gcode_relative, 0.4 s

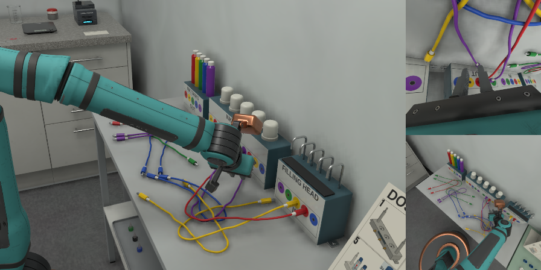R 666 11 63, 44 49 -75, -74 67 0, 20. Camera 240 -906 710, 29 84 -46, 95 -32 2

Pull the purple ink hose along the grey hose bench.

G91 G1 X4.3 Y5.4 Z-24.2 A-0.1 B0.1 C0.4 S20.3
